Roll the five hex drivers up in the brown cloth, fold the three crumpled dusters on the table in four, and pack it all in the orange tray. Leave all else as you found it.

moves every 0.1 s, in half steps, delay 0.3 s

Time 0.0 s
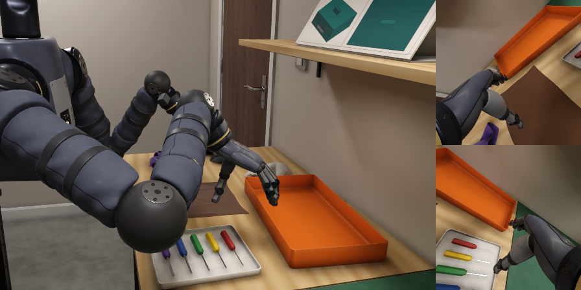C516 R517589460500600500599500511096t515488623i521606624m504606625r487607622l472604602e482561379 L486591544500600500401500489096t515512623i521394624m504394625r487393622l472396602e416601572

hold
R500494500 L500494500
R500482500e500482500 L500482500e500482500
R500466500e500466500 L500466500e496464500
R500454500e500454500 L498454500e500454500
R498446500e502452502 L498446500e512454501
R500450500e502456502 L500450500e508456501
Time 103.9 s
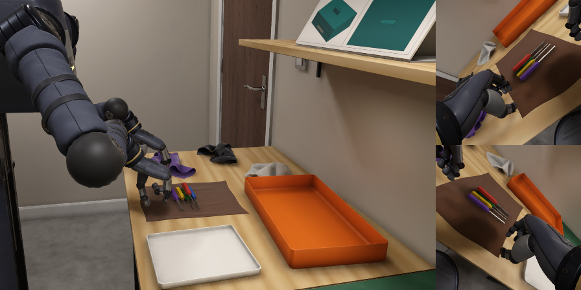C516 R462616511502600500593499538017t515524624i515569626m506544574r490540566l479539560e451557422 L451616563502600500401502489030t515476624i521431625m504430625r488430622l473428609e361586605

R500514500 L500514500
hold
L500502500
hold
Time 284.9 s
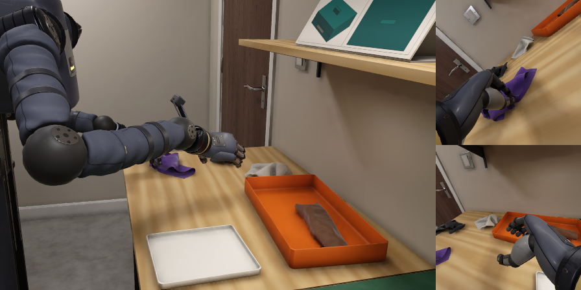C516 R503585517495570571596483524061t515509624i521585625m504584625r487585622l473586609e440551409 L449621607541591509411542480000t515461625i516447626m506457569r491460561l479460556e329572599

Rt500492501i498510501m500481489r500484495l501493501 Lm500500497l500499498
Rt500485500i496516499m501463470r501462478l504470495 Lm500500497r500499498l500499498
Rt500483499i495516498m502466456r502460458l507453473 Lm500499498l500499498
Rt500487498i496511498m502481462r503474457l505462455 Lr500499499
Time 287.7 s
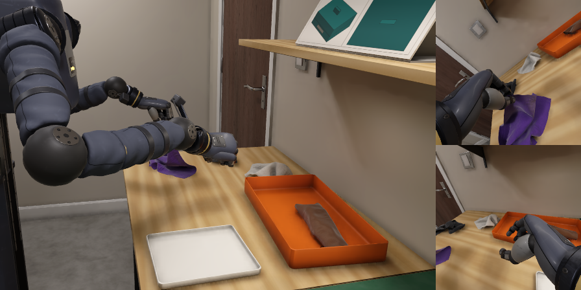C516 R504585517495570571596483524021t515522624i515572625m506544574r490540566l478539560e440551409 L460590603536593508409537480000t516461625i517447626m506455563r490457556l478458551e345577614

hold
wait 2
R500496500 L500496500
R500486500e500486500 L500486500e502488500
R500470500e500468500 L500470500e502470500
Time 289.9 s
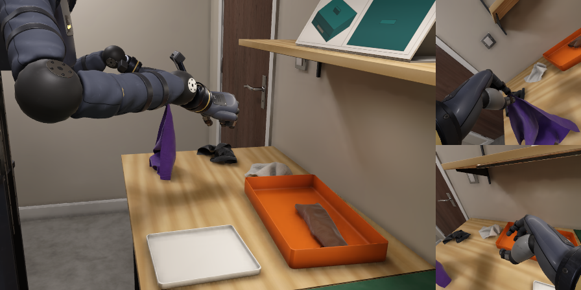C516 R503560517495570571596483524021t515522624i515572625m506544574r490540566l478539560e440526409 L459565603536593508409537480000t516461625i517447626m506455563r490457556l478458551e345552614

hold
hold
hold
hold
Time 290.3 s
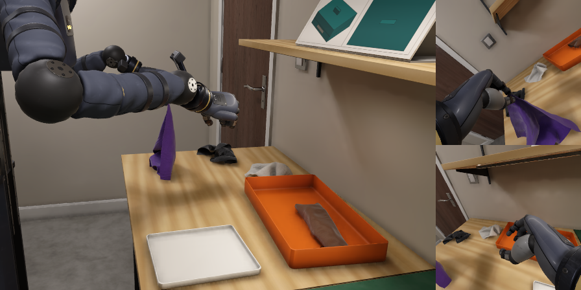C516 R503560517495570571596483524021t515522624i515572625m506544574r490540566l478539560e440526409 L459565603536593508409537480000t516461625i517447626m506455563r490457556l478458551e345552614

R500504500502500500500 L506498496500500502500
R498510500 L513494493500500504500
R498518502504498502500 L523488490500500506500
R498526500506498502500 L531484484498500506500
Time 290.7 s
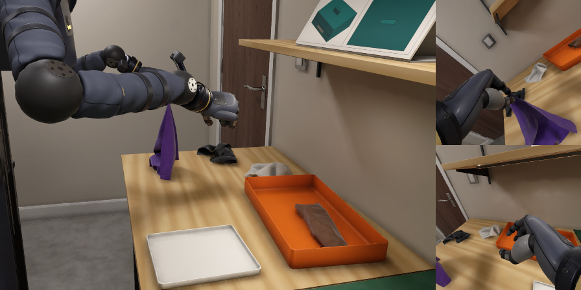C516 R503560517495569572596483524021t515522624i515572625m506544574r490540566l478539560e440526409 L460565603536593508409537480000t516461625i517447626m506455563r490457556l478458551e346552614

R498532500506498500500 L539482481497500508500
R498534500506498500500 L544480479497500510500
R498534500508498503500 L544478477499500510500
R498534500508498503500 L542478477499500510500
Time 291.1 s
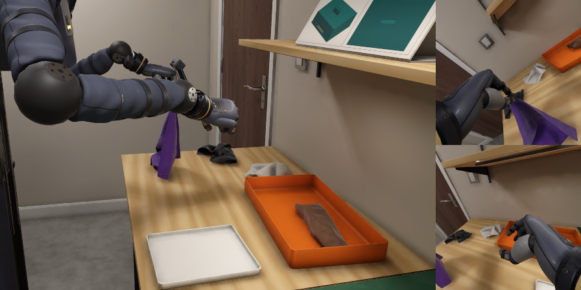C516 R503566517493567574595483525021t515522624i515572625m506544574r490540566l478539560e439527409 L466562600532595507408532479000t516461625i517447626m506455563r490457556l478458551e358557614

R496534500506500500500 L540476475
R496532500506500500500 L540474475
R496532500506498502500 L538476475
R498530498506498502500 L538476475
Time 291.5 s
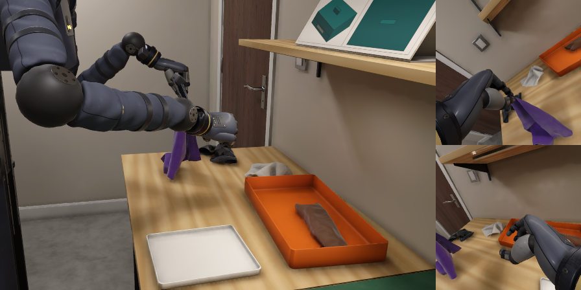C516 R502573518491563577595483525021t515522624i515572625m506544574r490540566l478539560e439528410 L475557595525597506406526479000t516461625i517447626m506455563r490457556l478458551e378562612

R498530498 L540476477
R498530500504500500500 L538476475
R496528502506500500500 L536478474
R496524500506500502500 L531480480
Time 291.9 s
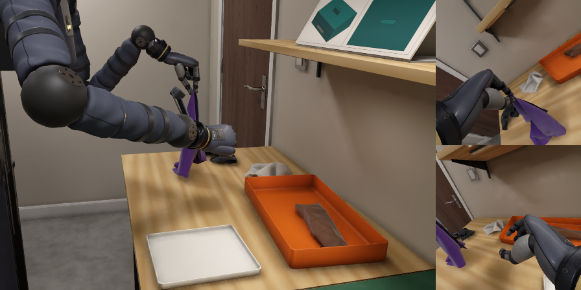C516 R502579517490560580595483525021t515522624i515572625m506544574r490540566l478539560e441528411 L483552590525597506406526479000t516461625i517447626m506455563r490457556l478458551e392563608

R498518498 L521486485
R500510500502498500500 L513492491
R498506500 L506496496
hold
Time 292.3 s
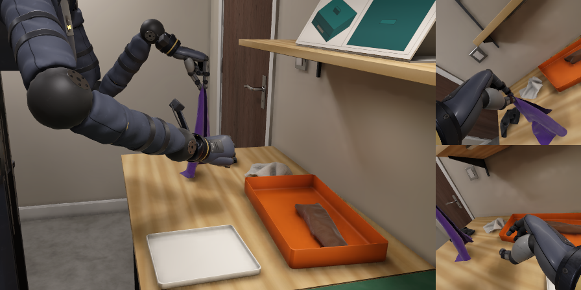C516 R501585517489557582596483524021t515522624i515572625m506544574r490540566l478539560e443529413 L490548585525597506406526479000t516461625i517447626m506455563r490457556l478458551e402562604

hold
R500498500
hold
L500500500500500502500
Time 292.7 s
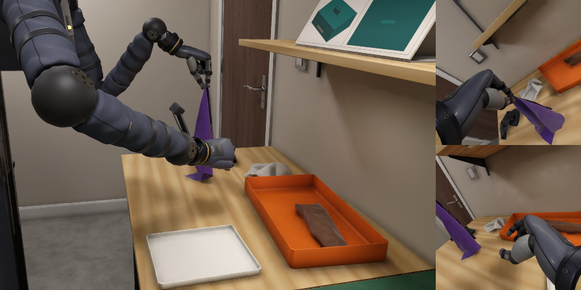C516 R501585517489556582595483525021t515522624i515572625m506544574r490540566l478539560e444528413 L491548585525597506406526479000t516461625i517447626m506455563r490457556l478458551e403561604

hold
hold
hold
hold
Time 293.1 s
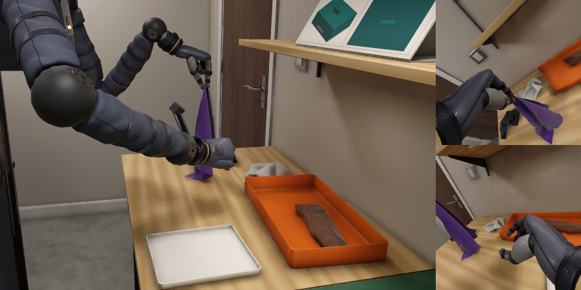C516 R501585517489556582595483525021t515522624i515572625m506544574r490540566l478539560e444528413 L491548585525597506406525479000t516461625i517447626m506455563r490457556l478458551e403561604

hold
hold
hold
hold
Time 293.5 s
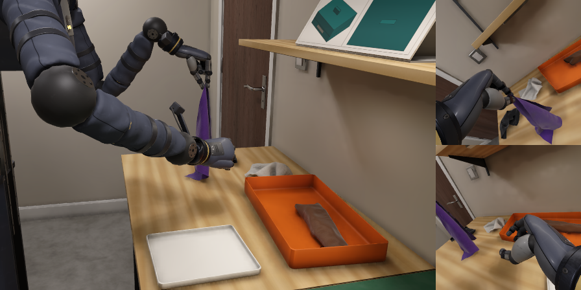C516 R501585517489556582595483525021t515522624i515572625m506544574r490540566l478539560e444528413 L491548585525597506406525479000t516461625i517447626m506455563r490457556l478458551e403561604

hold
hold
hold
hold
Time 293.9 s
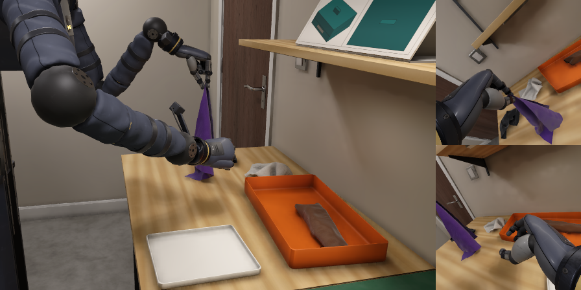C516 R501585517489556582595483525021t515522624i515572625m506544574r490540566l478539560e444528413 L491548585525597506406525479000t516461625i517447626m506455563r490457556l478458551e403561604

hold
hold
hold
hold
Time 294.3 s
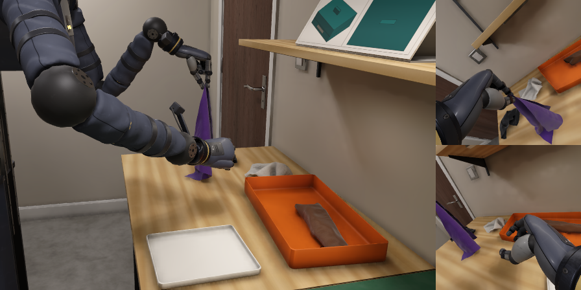C516 R501585517489556582595483525021t515522624i515572625m506544574r490540566l478539560e444528413 L491548585525597506406525479000t516461625i517447626m506455563r490457556l478458551e403561604

hold
hold
hold
hold
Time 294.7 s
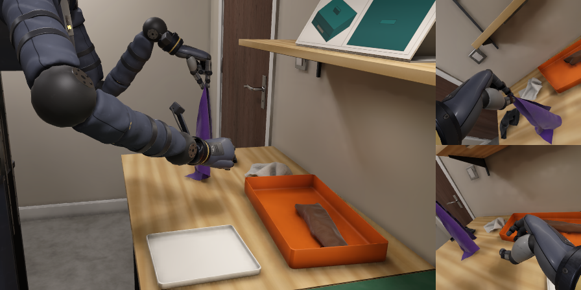C516 R501585517489556582595483525021t515522624i515572625m506544574r490540566l478539560e444528413 L491548585525597506406525479000t516461625i517447626m506455563r490457556l478458551e403561604

hold
hold
hold
R502500504t500505500i499496500
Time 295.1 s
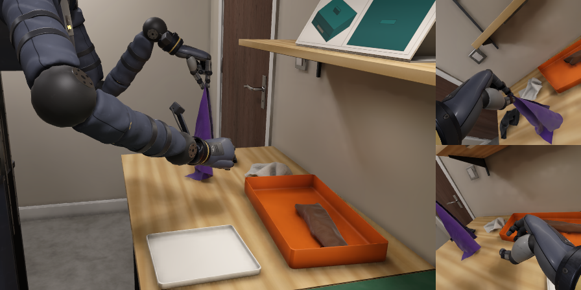C516 R501585517489556582595483525021t515522624i515572625m506544574r490540566l478539560e444528413 L491548585525597506406525479000t516461625i517447626m506455563r490457556l478458551e403561604

R503502510500498502500
R507504521502494502500t500505500i500496500
R508506531502492504500t500504500i500496500
R511508541502490506500t500504500i500496500
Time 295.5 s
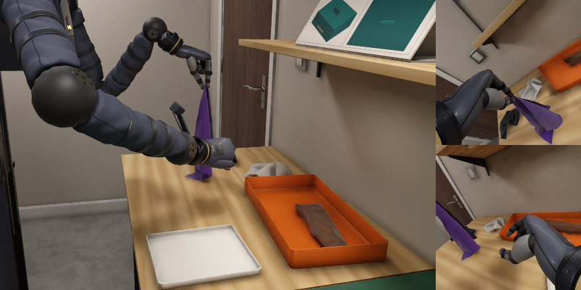C516 R501585518488556582595483526016t515525624i515569625m506544574r490540566l478539560e445528414 L491548585525597506406525479000t516461625i517447626m506455563r490457556l478458551e403561604

R515510547502488506500i500496500
R516508551502488506500t500503499i500496499m500500499r500500499l501500499
R514510551502488506500t500501500i500498500m500499500r500500499l501500500
R514510551504486506500t500503499i500497499m500500499l500500499
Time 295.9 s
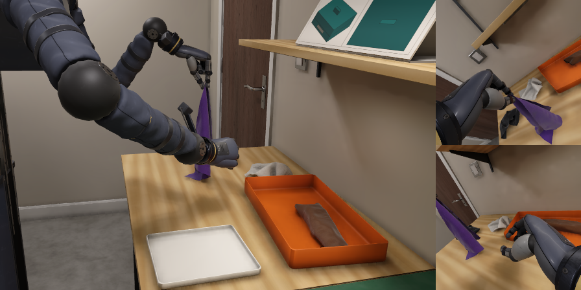C516 R503587527480554582594486532010t515530624i515565625m506544574r490540566l478539560e456526421 L491548585525597506406525479000t516461625i517447626m506455563r490457556l478458551e403561604

R514510553504486506500t500506499i501494499m500500497r500501498l500500498
R516510553502488506500t500501500i500499500m500500501r500500501l500499500
R514510553501488508500t500503499i500497499m500500499r500500499l500500499
R514510551501486508500t499496501i499504501m500500502r500500501l500500501
